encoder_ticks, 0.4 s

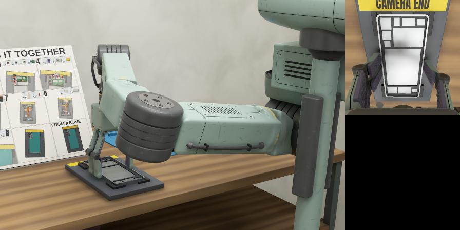R joints -87 98 78 122 77 96 155, 589 169 33, 0 0 -100, -19 -98 0, 76. Torso joints 617. Base. Camera -332 943 477, 67 -70 -26, -72 -69 3
1060,3158,2932,3432,2925,3142,3807,76,617,0,0,2048

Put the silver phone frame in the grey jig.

1061,3158,2932,3431,2925,3142,3807,91,617,0,0,2048
